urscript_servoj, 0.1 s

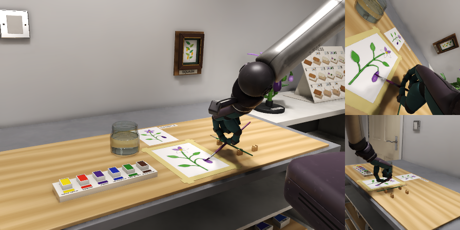R joints 24 49 64 129 63 -57 -87, 449 150 46, 11 -26 -96, 94 34 2, 0, tips 17 37 106, 19 53 109, 7 44 65, -10 42 58, -21 40 53. Torso joints 697. Base. Camera -306 469 359, 94 -20 -28, -19 -98 4
servoj([0.4178, 0.8508, 1.1121, 2.2450, 1.1048, -0.9963, -1.5230])
rq_move(255)
set_thumb([0.017, 0.037, 0.106])
set_index([0.019, 0.053, 0.109])
set_middle([0.007, 0.044, 0.065])
set_ring([-0.010, 0.042, 0.058])
set_little([-0.021, 0.040, 0.053])
set_torso([0.697])
set_base([0.000, 0.000, 0.0000])

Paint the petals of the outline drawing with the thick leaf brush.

servoj([0.4316, 0.8373, 1.1192, 2.2762, 1.0994, -0.9985, -1.5029])
rq_move(254)
set_thumb([0.018, 0.040, 0.105])
set_index([0.020, 0.049, 0.106])
set_middle([0.006, 0.044, 0.065])
set_ring([-0.011, 0.043, 0.057])
set_little([-0.020, 0.040, 0.054])
set_base([0.000, 0.000, 0.0001])
